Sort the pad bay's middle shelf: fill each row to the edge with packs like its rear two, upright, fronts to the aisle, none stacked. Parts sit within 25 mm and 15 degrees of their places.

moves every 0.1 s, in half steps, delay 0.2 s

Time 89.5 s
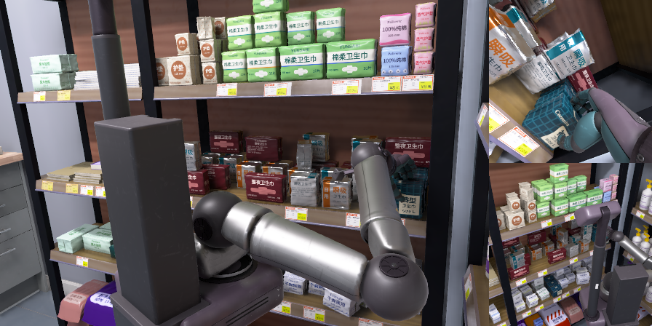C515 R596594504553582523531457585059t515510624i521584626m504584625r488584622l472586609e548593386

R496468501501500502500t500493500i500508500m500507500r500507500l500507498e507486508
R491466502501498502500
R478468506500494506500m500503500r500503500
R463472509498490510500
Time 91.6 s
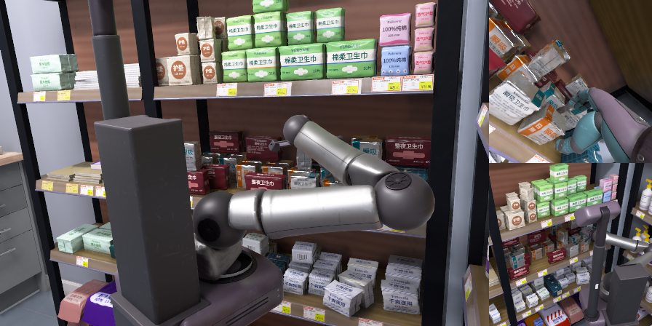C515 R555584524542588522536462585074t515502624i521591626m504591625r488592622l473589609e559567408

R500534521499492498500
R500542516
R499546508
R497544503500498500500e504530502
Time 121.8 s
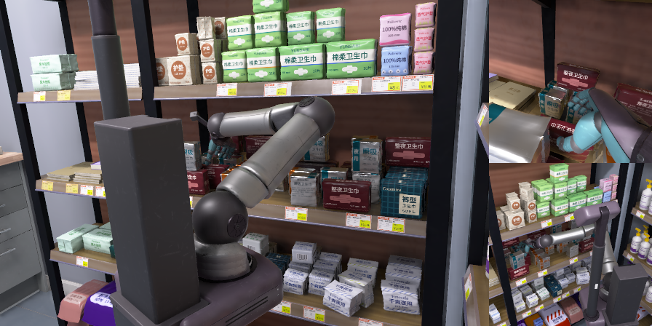C515 R461587595458583537542482589063t515508624i521586626m504586626r487586621l472588609e536541490

R499536498493500504500t500499500e503524513
R499536498t500505500i500494500m500495500r500495500l500495500e504520510
R499532496i500495500
R499528496498500501500i500495500r500495500l500495500
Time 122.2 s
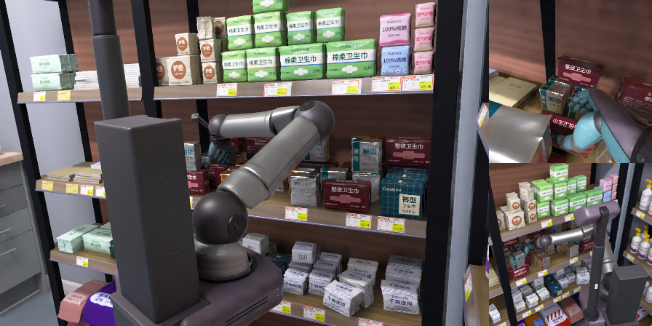C515 R460592596456584532542488590058t515511624i521584625m504584625r487585621l472587609e536544492

Ri500499500m501500500r500494500l500495500
R500508497t500507499i500496500m500499500l500495500
Rt500501500i500499500r500495500l500495500
Rt500505500i500496500m500498500
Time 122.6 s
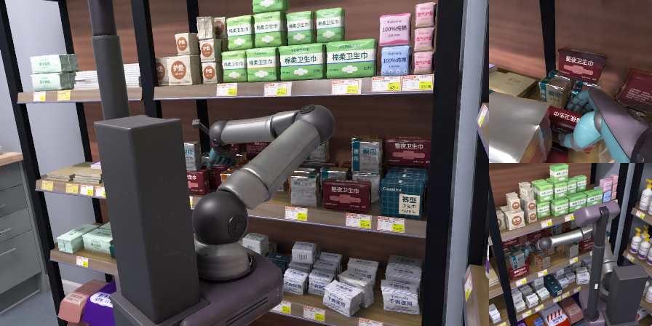C515 R460596595455584531542489590049t516515624i521578625m504580625r487577621l473579609e537546492

Ri500495500m500490500r500495500l500495500
Rm500489500r500495500l500495500
Rt499504500i500495500m500496500r500495500
Rt499504500i500495500m500496500
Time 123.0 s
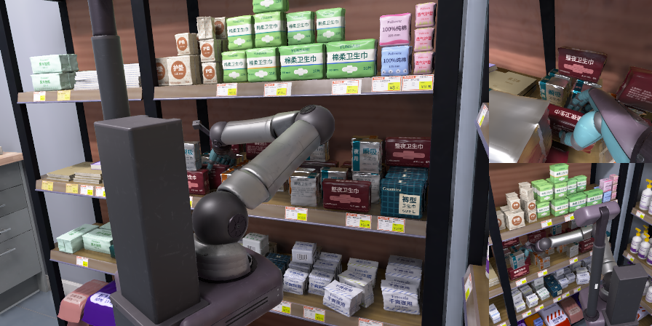C515 R460597595455584531542489590040t516519624i521574625m504574625r487573621l472574609e537546492

Rt499505500l500499500
Rt500505500
Rt500505499i500497499m500499500r500495500l500495500
Rt501510498i500494499m500498499r500494500l500495500
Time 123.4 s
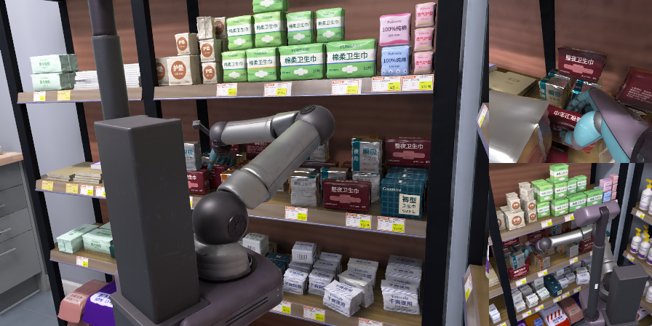C515 R460597595455584531543489590034t515521625i521570626m504569625r487569621l473571609e537546492

Rt501514497i500493498m500497499l500495500
R500496497
R500490497i500495499
R500480497i500495499m500498500r500498500
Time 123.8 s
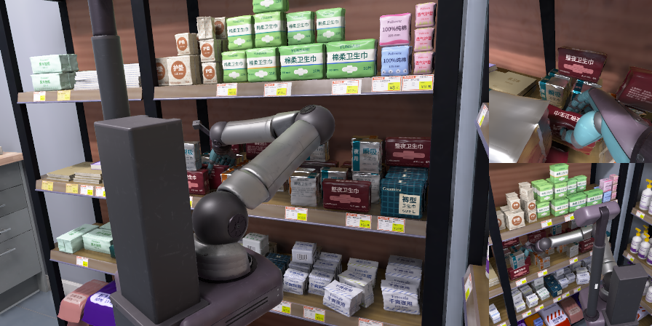C515 R460597595455584531543489590027t516526624i521567625m504568625r487565622l472566609e537546492

R500468497r500497500l500499500
R500460497t500507499l500498500
R500460497t500505499i500497500
R500466497t499504499
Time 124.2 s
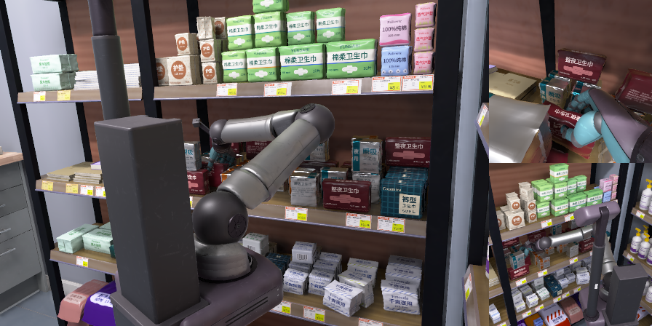C515 R460594596455584531543489590024t516527624i521566625m504567625r487564622l472565609e536544491

R500478497t499503499i500498500r501497499
Rt499503500l500499500
Rt499503500i500498500
Rt499503500m500500501
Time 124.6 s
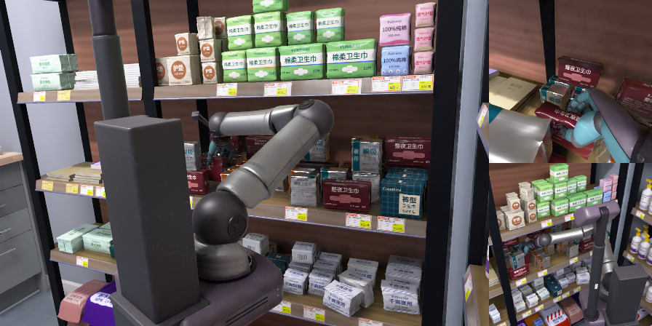C515 R460589595456584531543489590026t516525624i521566625m504566625r487563622l472564609e536542491

Rl500499500
Rr500497500
Rl500498500
Rm500499499
